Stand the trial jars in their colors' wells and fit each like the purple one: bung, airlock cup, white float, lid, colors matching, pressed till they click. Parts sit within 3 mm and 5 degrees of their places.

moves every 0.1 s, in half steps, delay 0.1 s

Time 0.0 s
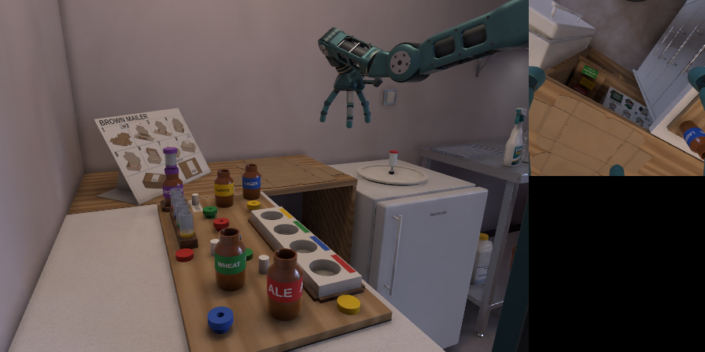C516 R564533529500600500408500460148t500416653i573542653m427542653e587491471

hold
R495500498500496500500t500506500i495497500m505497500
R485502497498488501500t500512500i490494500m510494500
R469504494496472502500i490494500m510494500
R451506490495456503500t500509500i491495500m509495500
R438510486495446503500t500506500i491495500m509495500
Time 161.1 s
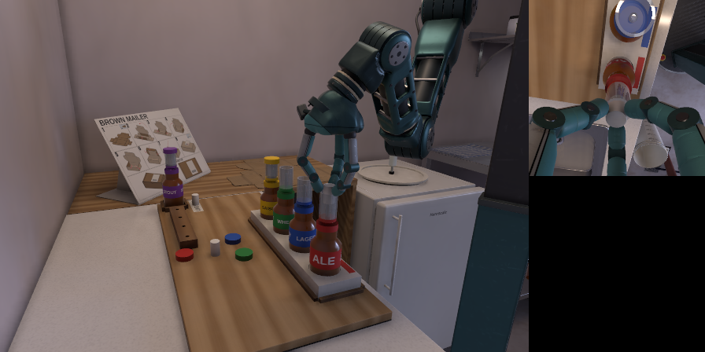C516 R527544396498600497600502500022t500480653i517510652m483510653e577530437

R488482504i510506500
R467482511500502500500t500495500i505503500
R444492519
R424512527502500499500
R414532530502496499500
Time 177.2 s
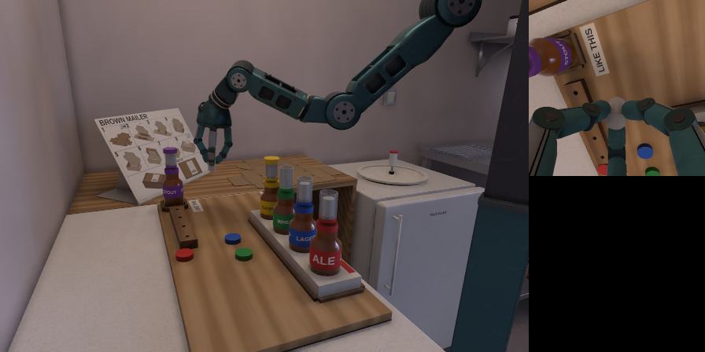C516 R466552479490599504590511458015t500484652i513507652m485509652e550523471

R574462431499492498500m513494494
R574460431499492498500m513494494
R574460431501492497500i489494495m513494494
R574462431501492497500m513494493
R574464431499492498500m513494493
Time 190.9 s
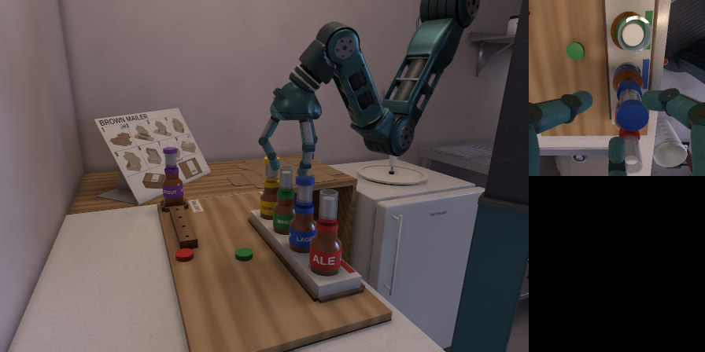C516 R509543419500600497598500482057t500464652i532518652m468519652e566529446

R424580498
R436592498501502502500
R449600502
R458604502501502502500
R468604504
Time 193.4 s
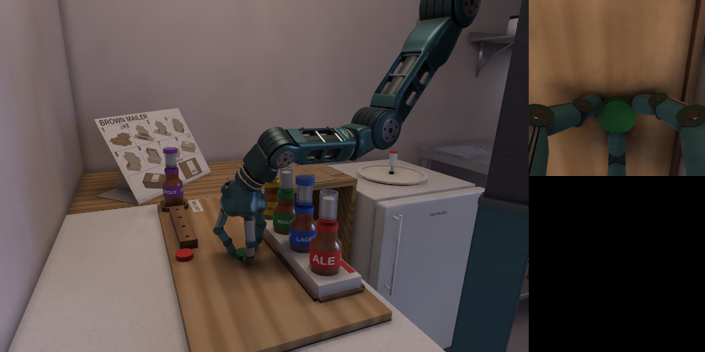C516 R487590420500600500598500480038t500473652i523513653m476514653e562527448

R500472500t500521491i476486486m525485486
R500446504500502500500t500521491i475486486m526485486
R503424510t500518492i479488489m523487488
R506408515500502500500t500519491i478487488m525486487
R508402519t500522490i475486486m528484484
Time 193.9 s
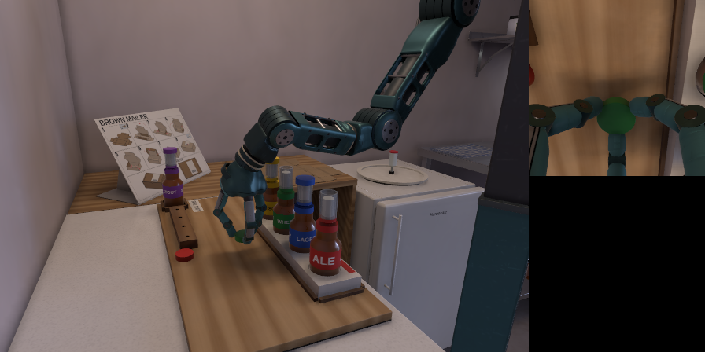C516 R488572422499600500598501478033t500475652i520512651m478513652e562528449

R510398522t500524488i472484483m530482481
R513398525t500525487i471483482m532482480
R521404530501498497500
R531410536501494497500i472484482
R548420542500492500500
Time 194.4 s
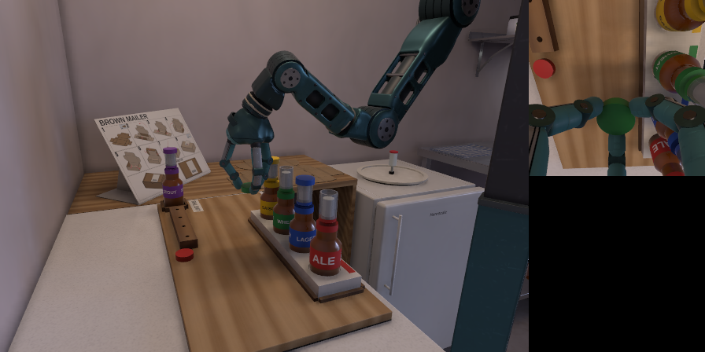C516 R493550428500600500598500480032t500476651i520511651m477513652e560527450

R561436546500492500500
R572464545
R574488540501504497500
R555508527501508497500
R532518512501506497500
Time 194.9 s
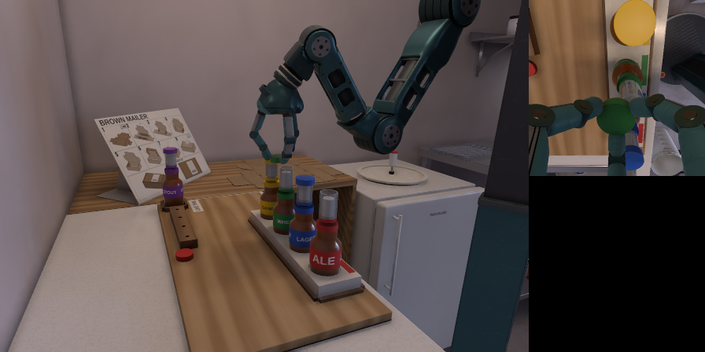C516 R509541438499600499598501481032t500476651i520511651m477513652e567532455

R514516504502504499500t500523489i475486485m529483482
R503506501502502499500t500517492i481490490m523486487
Ri481490490
Rt500518492i481490490
Ri480490490
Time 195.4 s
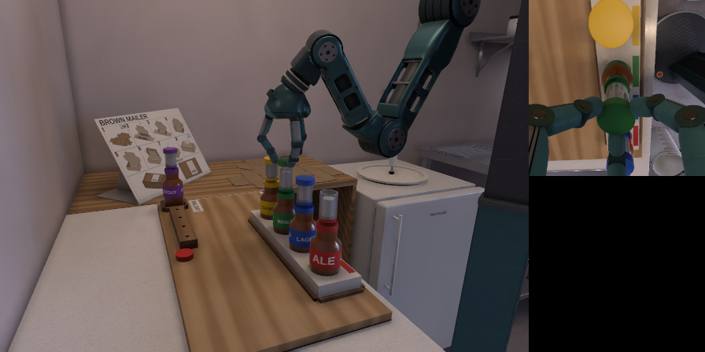C516 R511543439500600500598500479032t500476652i520512651m477513652e569533455

R500504500
R500506500
R500510500
R500510500
R500510500
R500510500i480490490
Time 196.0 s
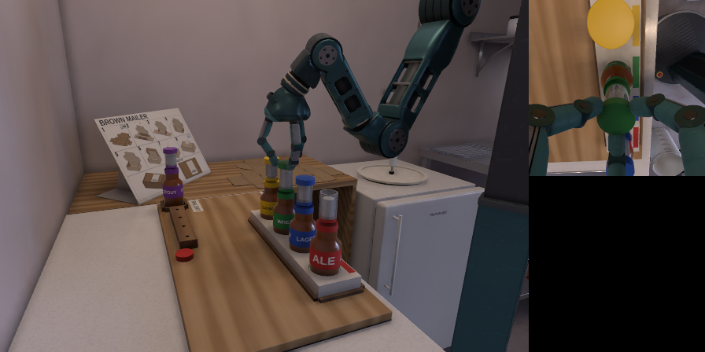C516 R511545439500600500598500479033t500476652i520512651m478513652e570534456

R501512502i480490490
R501512502i480490490
R500510500i480490490
R500512500t500519491i478489489m525485486
R500516500t500522489i475487486m528484483
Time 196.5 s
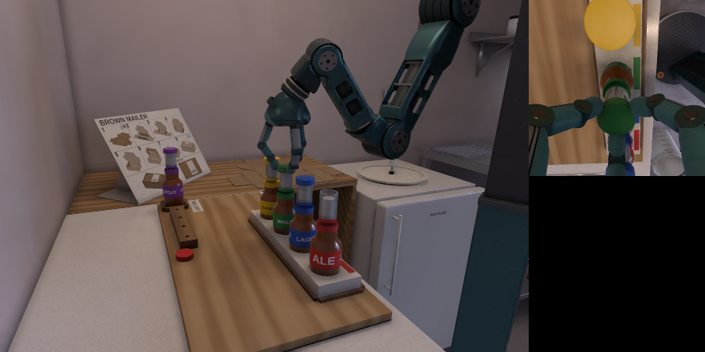C516 R511547439499600500598501479032t500476651i520512651m478513651e571535456

R500518500t500524488i472486484m530482481
R500522500t500525487i471485482m532481480
R500526500i471485483m531481480
R497502499500500500500t500524488i471483481m531482481
R498500501501500497500
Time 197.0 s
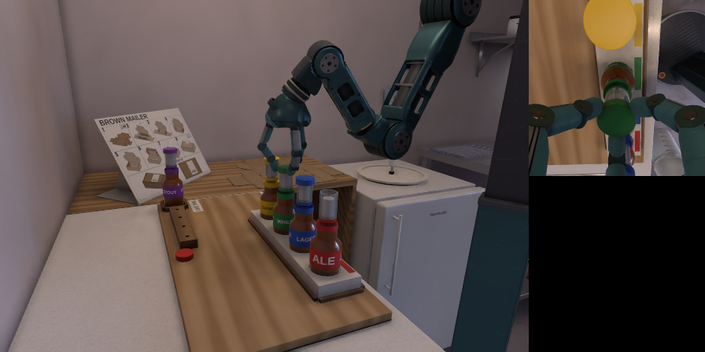C516 R511547439498600499598501479032t500476651i520511651m478513651e572535457

hold
hold
hold
hold
R500504500
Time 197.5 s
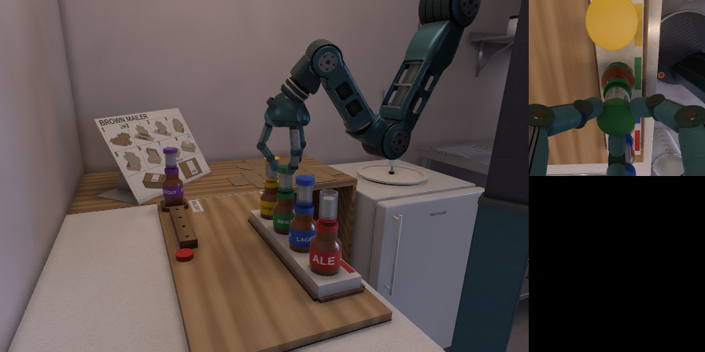C516 R511547439499600500598501479032t500476651i520511651m477513651e572535457

hold
Rt500521490i475486485m528484484
R501504502t500509497i489494495m512493495
R501506502t500499500i500500501m500500501
Rt500499500i501500500m499500500
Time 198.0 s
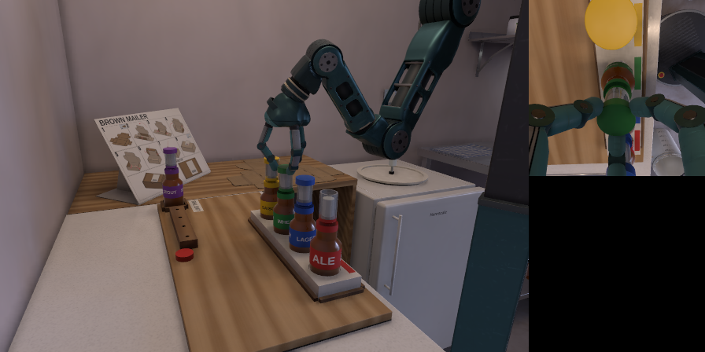C516 R511547439499600500598501479033t500476651i520512651m477513652e572535457

Rt500499500i501501500m499501500
Rt500498500i501501500m499501500
Rt500496500i504502500m497502500
R500490500t500490500i510506500m493504500
R503472501t500492501i510506501m492505500
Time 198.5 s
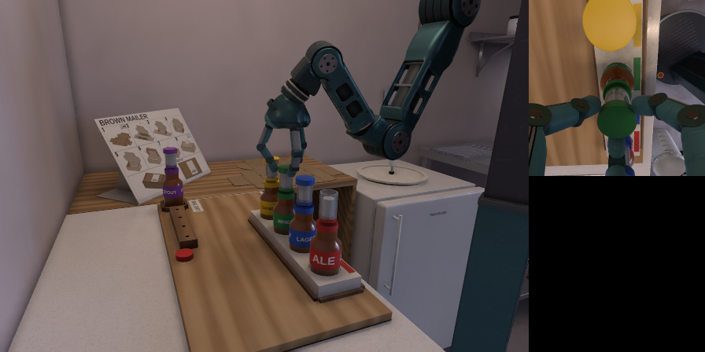C516 R511548439500600500598500479044t500470651i525514652m473516652e572535457

R504456503500496500500t500494501i507504501m495503500
R504448503500494500500
R484450500500492500500
R459462495t500499500m501500500
R429476491501494497500
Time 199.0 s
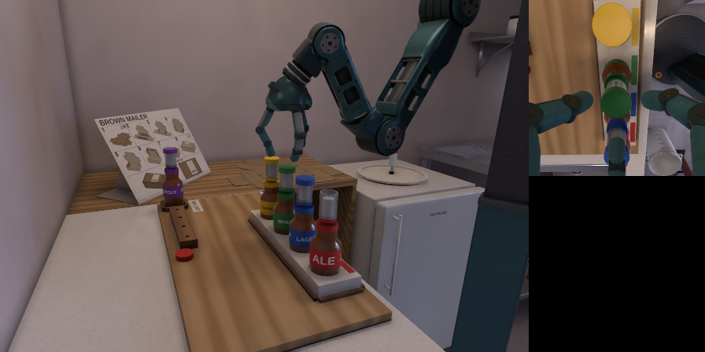C516 R508536439500600500599500483057t500464652i532518652m468519652e563530454

R409486483
R398494480
R396500476
R398506471499502503500
R401510467499504503500
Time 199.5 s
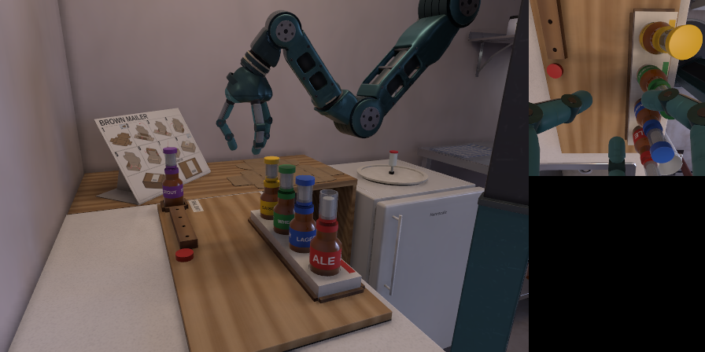C516 R483535433501600500599499485057t500463652i532518652m468518652e548516450

R402514462499508503500
R404518456499510503500
R418522453499510503500
R432526455499510503500
R450526459499508503500
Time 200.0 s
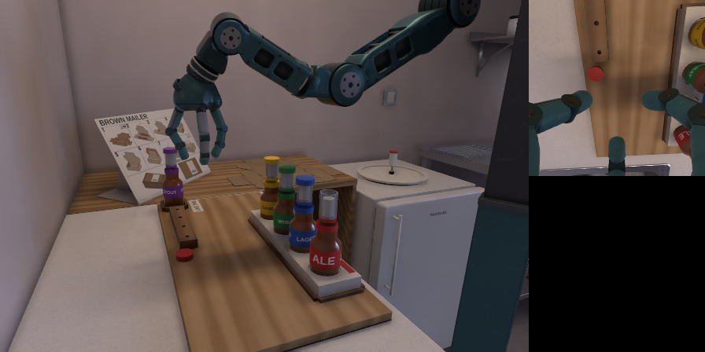C516 R462539424502600501598498478057t500463652i532518652m468518652e536496444

R468524470499506503500
R483518482499504503500
R493510492
R496504497
hold
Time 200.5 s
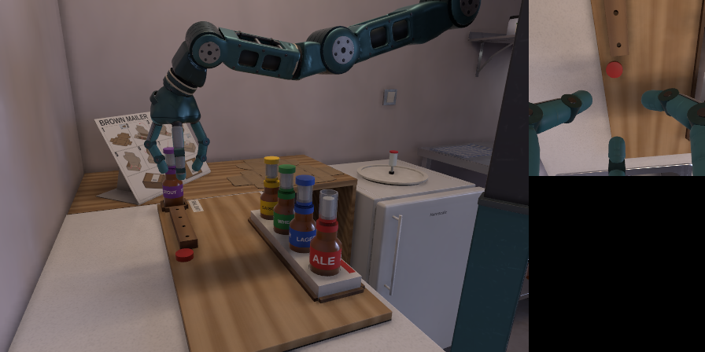C516 R456543418501600500597499474057t500463652i532518652m468518652e533486441

hold
hold
R502502499
R502510499e500510500
R500522500e500522500
R501536502e500536500
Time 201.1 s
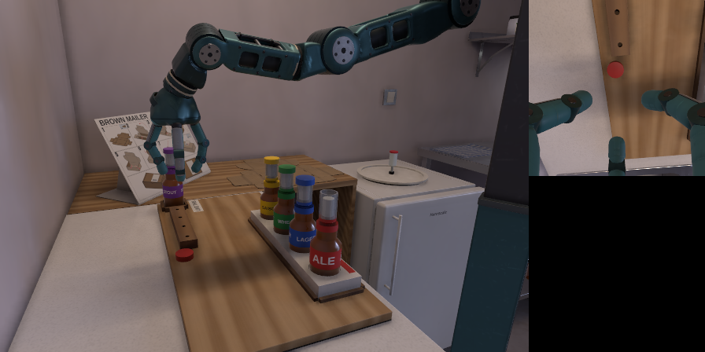C516 R456546418501600500597499474057t500463652i532518652m468518652e533488441

R498544501e500538500
R500552500e500540500
R500548500e499538498
R500540500e500538500
R500536500e500540500
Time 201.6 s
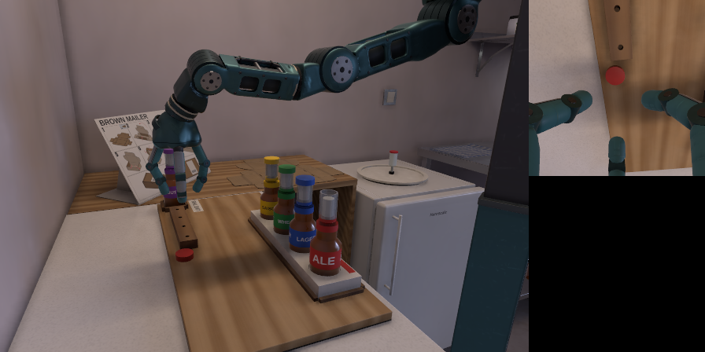C516 R456557418501600500597499474057t500463652i532518652m468518652e533498441

R500540500e500542500
R500542500e500544500
R500544500e500544500
R500540500e500542500
R501540502e500542500
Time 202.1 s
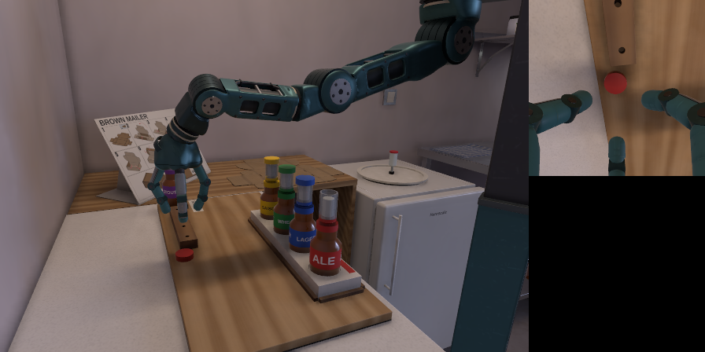C516 R455568418501600500597499474057t500463652i532518652m468518652e533509441

R500540500e500540500
R501542502e500542500
R500538500e500540500
R500536500e500540500
R500540500e500540500
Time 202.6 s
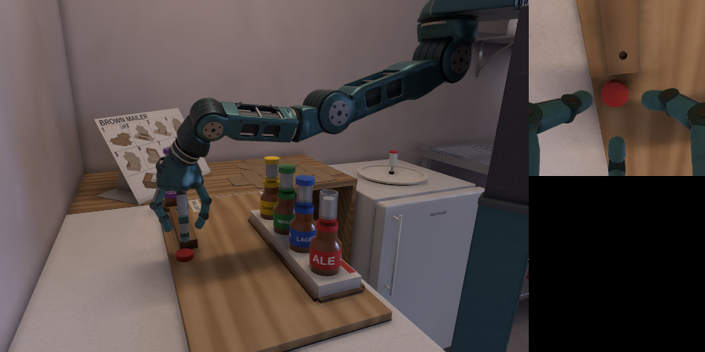C516 R455579418501600500597499474057t500463652i532518652m468518652e533520441

R500540500e500540500
R500534500e500542500
R500522500e500536500
Re500520500
hold
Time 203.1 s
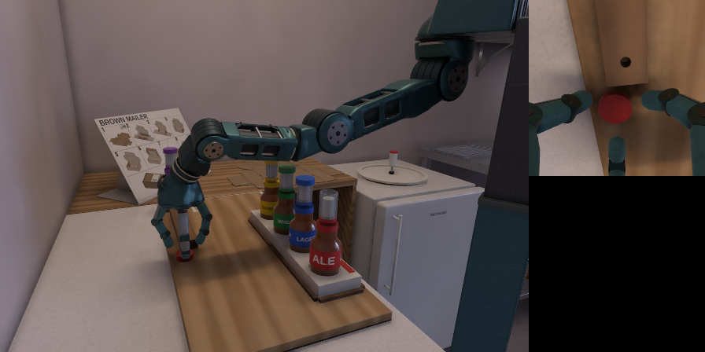C516 R455586418501600500597499474057t500463652i532518652m468518652e533529441

hold
hold
hold
R500514500t500505500i496498500m504498500
R500524500
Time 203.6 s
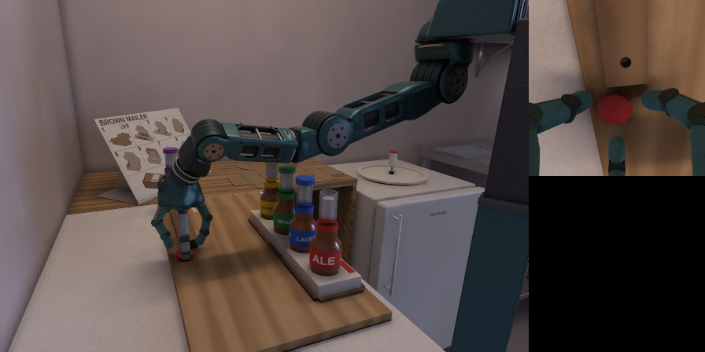C516 R455587418501600500597499474056t500464652i531518652m469518652e533529441

R500522500t500505500i496497500m504498500
R498514501t500505500i496497500m504498500
R498508501t500505500i496498500m504498500
Rt500505500i496498500m504498500
Rt500505500i496497500m504498500
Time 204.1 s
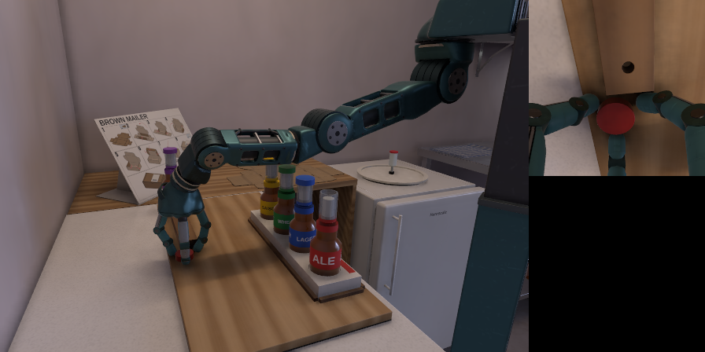C516 R455590419500600500597500474041t500473652i526515653m475514652e532527441

Rt500505500i495497500m504498500
Rt500501500m500500501
Rt500499500i495497500m499500500
Ri498499500
Rt500511496i488493495m513493495
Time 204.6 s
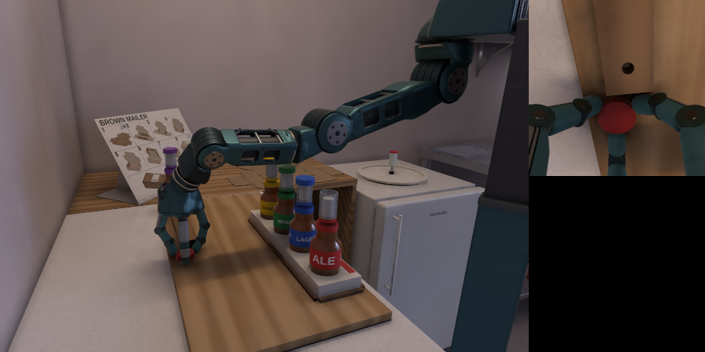C516 R455590419500600500597500474038t500473653i522513653m475514653e532527441

Rt500522491i476486486m525485487
Rt500528486i467481478m533481479
Ri469482479
R502498499e500494500
R502486499i470483480e500484500
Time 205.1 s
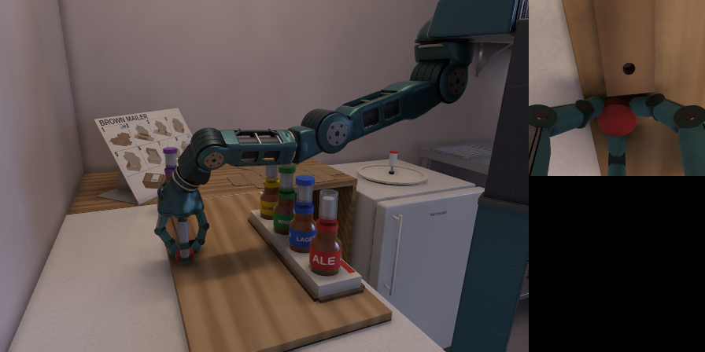C516 R455590419501600500597500474031t500477652i520512651m478513652e532527441

R502470499e500470500
R502458499e500458500
R500448500e500452500
R501440502e500456500
R501442502e500458500
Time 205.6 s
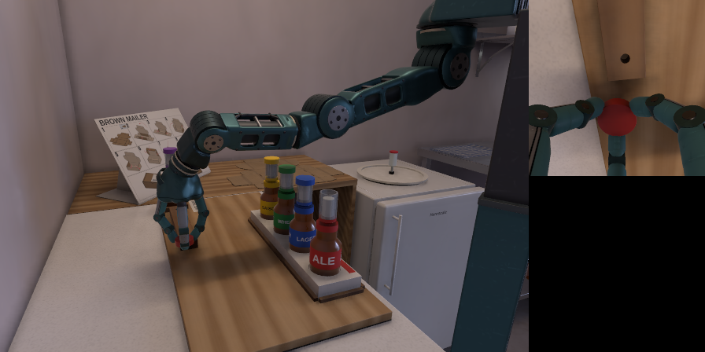C516 R455579418500600500597500474031t500477652i520512651m478513652e532517441

R501452502e500454500
R500454500e500452500
R500454500e499452498
R500454500e500452500
R500452500e500452500
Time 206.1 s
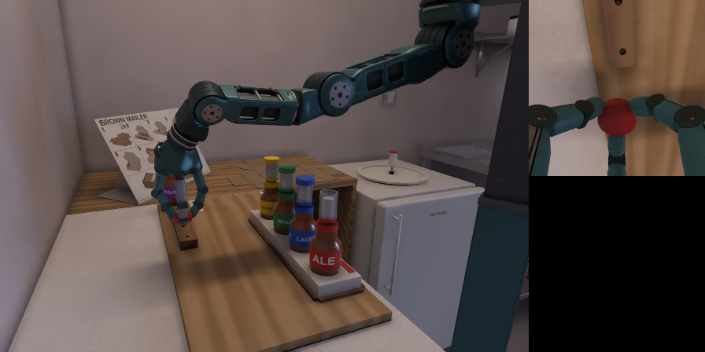C516 R455565418501600500597500474031t500477652i520512651m478513652e532505441

R500454500e500452500
R500452500e500454500
R501454502e500456500
R501454502e500454500
R501456502e500452500
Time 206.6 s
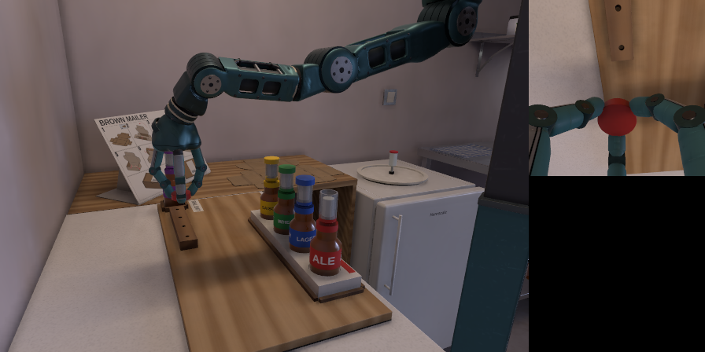C516 R455554418501600500597499474031t500477652i520512651m478513652e532493441

R500462500e499450498
R500472500e499456498
R502486499
hold
hold
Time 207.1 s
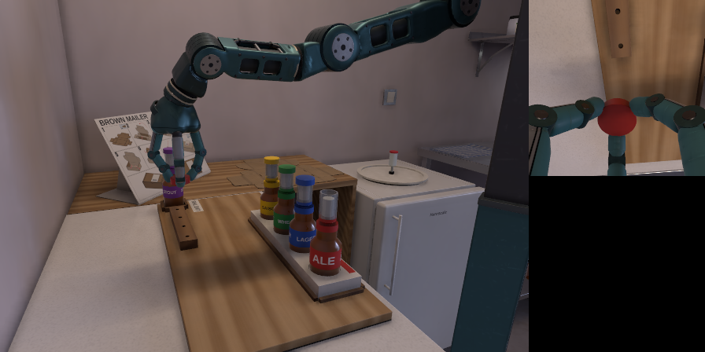C516 R456548418501600500597499474031t500477652i520512651m478513652e532485441

hold
Ri470484481m532482480
hold
R508496498
R521492493500502500500
R544492485
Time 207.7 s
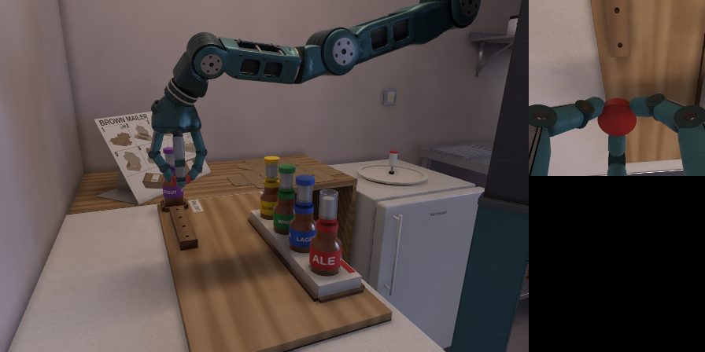C516 R457547418500600500597500474031t500477652i520512651m478513652e534490441

R566490480
R584490475500498500500i470484481
R598488472500496500500i470484481m532483479
R606488470502494499500i470484481m532483479
R610490468501488497500i470484481m532483479
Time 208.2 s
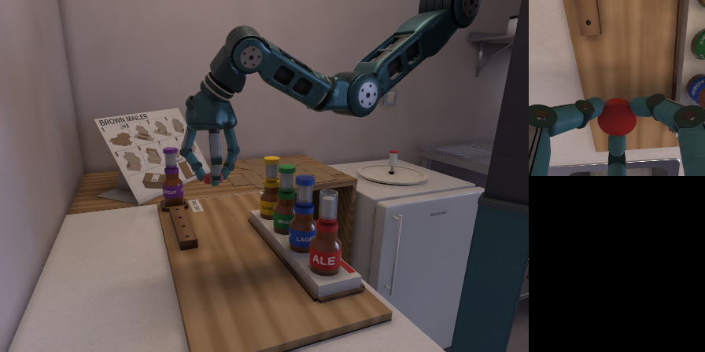C516 R479545411500600500597500476031t500477652i520512651m478513651e549511439

R610492468501482497500i470484481m532483480
R611492470501478497500i470484481m532483480
R608490469501478497500i470484481m532483480
R609488466499478498500i470484481m532483480
R606488465500480500500i470484481m532483480
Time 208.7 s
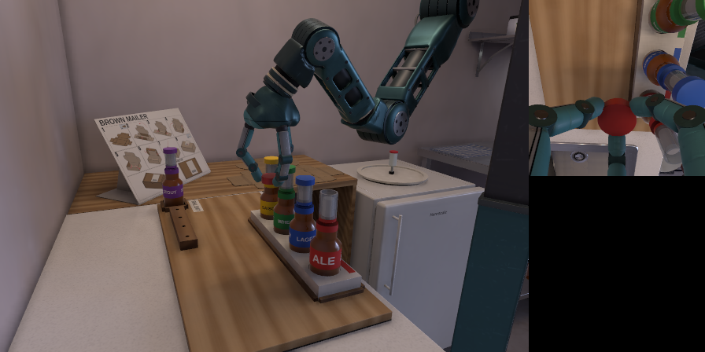C516 R510542402500600500600500495031t500477652i520512651m478513651e565524437

R602492466502482499500i470484481m532483480
R587498471501486497500i470484481m532483479
R561508478501490497500i470484481m532483479
R536512487i470484481m532483480
R515508494t500526486i470484481m532483480
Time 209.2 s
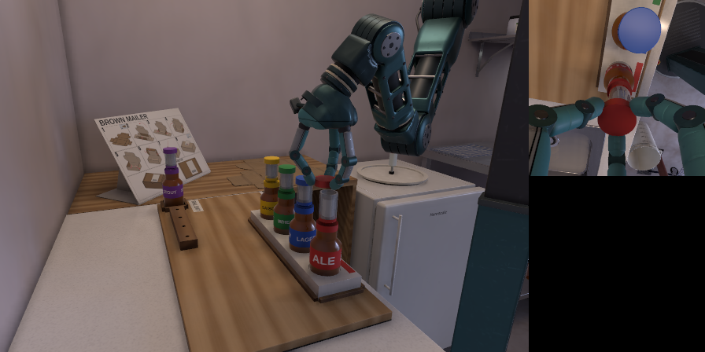C516 R527543397500600501600500505031t500477652i520512651m478513651e575529435

Ri470485481m532483480
Ri470485481m532483479
Ri470485481m533483479
R500502500i470485481m533483479
R497504499i470485481m533483479
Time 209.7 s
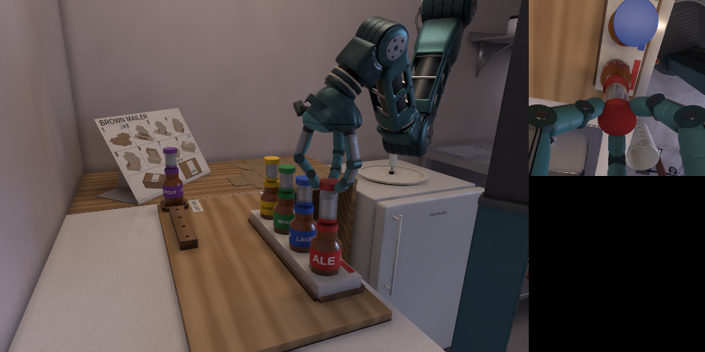C516 R527543396501600501600499504031t500477652i520512651m478513651e576529435

R497506499i470485481m533483479
R498508501i470485481m533483479
R500512500i470485481m533483479
R500512500i470485481m533483479
R500512500i470485481m533483479
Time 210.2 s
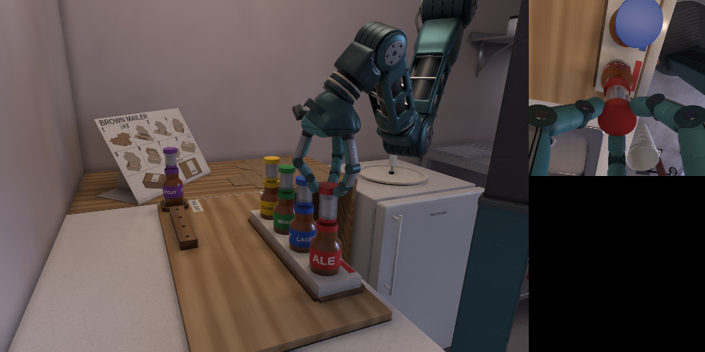C516 R527545396501600501600499504031t500477652i520512651m478513651e576529436

R500510500i470485481m533483479
R500510500i470485481m533483479
R500510500i470485481m533484479
R500512500i469485481m533484479
R501514502i469485481m533484479
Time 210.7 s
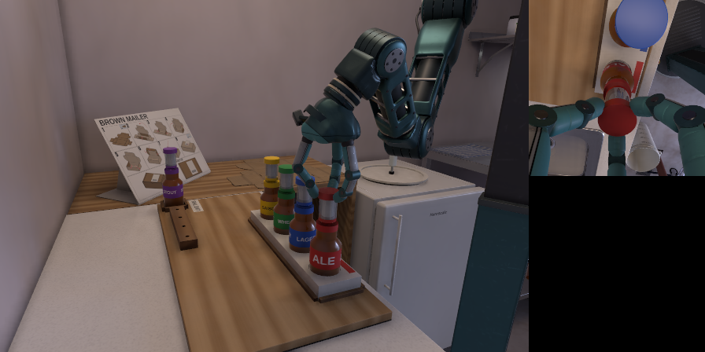C516 R527547396500600500600500504031t500477651i520512651m478513651e577530437

R500518500i469485482m533484480
R500522500i469485481m533484480
R498524501i469485482m533484480
R496502497500500500500t500525487i470482480m531482481
R497502499502500499500
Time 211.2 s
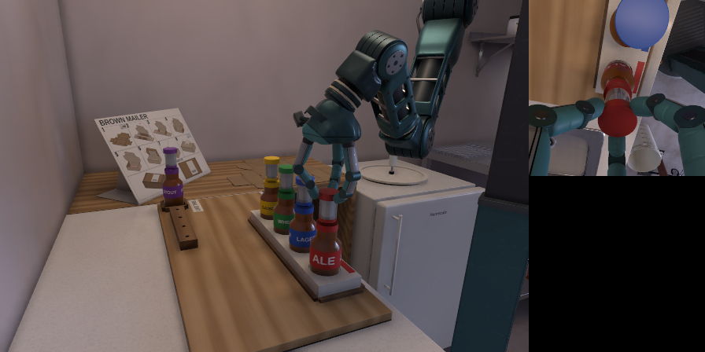C516 R527548396500600500600500504031t500477651i520512651m478513651e577530437

hold
hold
hold
R501504502
hold
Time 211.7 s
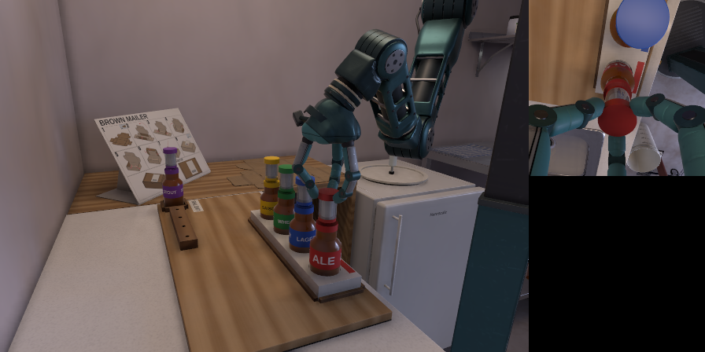C516 R527548396500600500600500505031t500477651i520512651m478513651e577530437

hold
R499500503503500496500
R500498504505500497500
R500498504505500497500
R500498504505500497500
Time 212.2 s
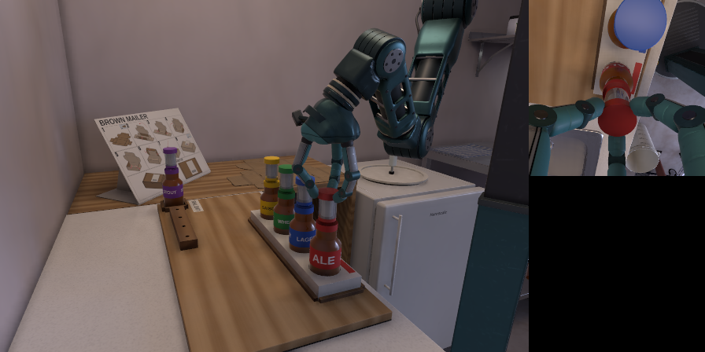C516 R527547397501600502600499505031t500477651i520512652m478513651e577530437

R500500504505500497500
R501504502
hold
hold
hold
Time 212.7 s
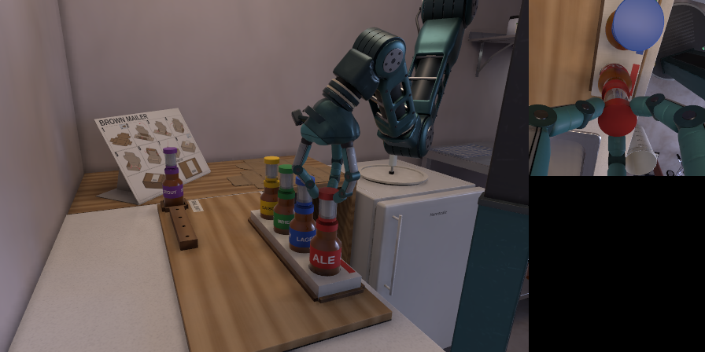C516 R527548397502600504600498505031t500477651i520512652m478513651e576529436

R499504503t500519491i476486486m525486487
R499506503t500507498i491495497m509495497
Rt500499500i501500500m500500501
Rt500499500m499501500
Rt500498500i501501500m499501500
R498504501t500498500i502501500m499501500
R500490500500500500500t500494500i506503500m496502500
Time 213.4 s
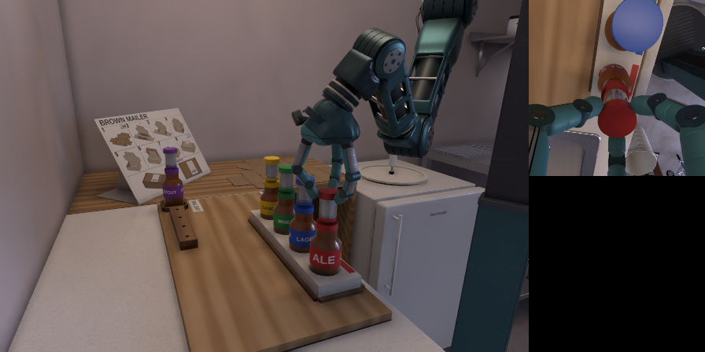C516 R527548397503600505600497505037t500474652i522513652m475514652e576529436

R502472499498500501500t500488500i511506500m489506500
R503452489t500483501i514508500m484509500
R503440480498500501500t500483500i515509500m484509500
R485434481496498502500t500488500m491505500
R462438489496496502500m497502500
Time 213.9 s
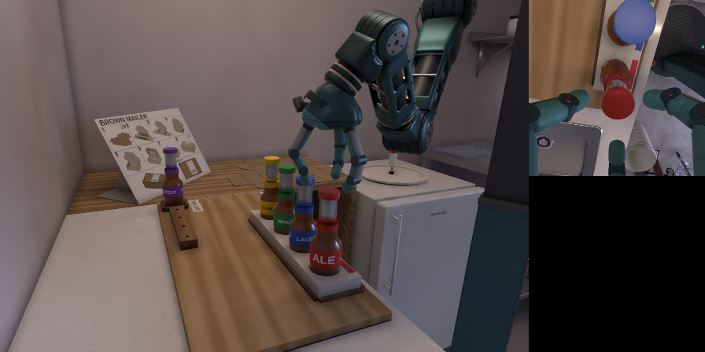C516 R527538395502600503600498505073t500456652i538522652m459523652e572524431

R441450500496498502500
R434464508
R446486509498502501500
R465502507498502501500
R486506503
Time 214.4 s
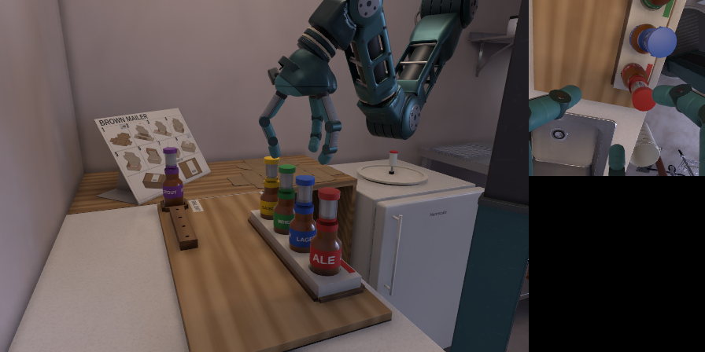C516 R513529395501600501600499505080t500452652i542524652m458524652e563517429

hold
R500500500
hold
hold
R500500500
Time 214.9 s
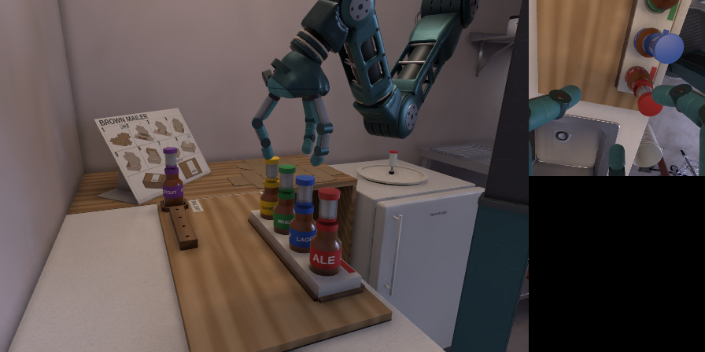C516 R512529395500600501600500505080t500452652i542524652m458524652e563517429

hold
hold
hold
hold
hold
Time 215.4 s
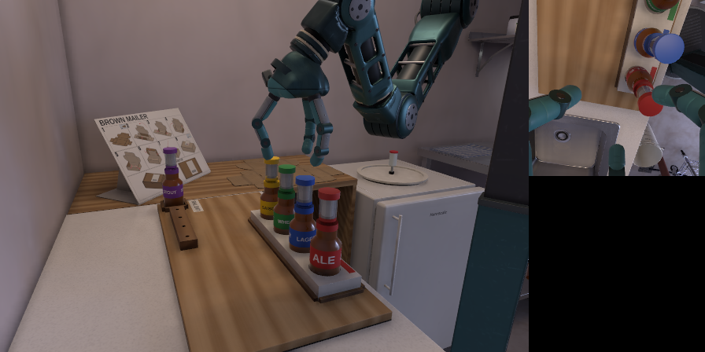C516 R512529395500600501600500505080t500452652i542524652m458524652e563517429

hold
hold
hold
hold
hold
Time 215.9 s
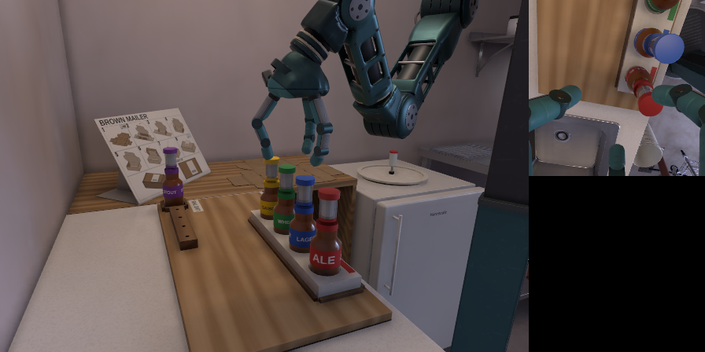C516 R512529395500600501600500505080t500452652i542524652m458524652e563517429

done
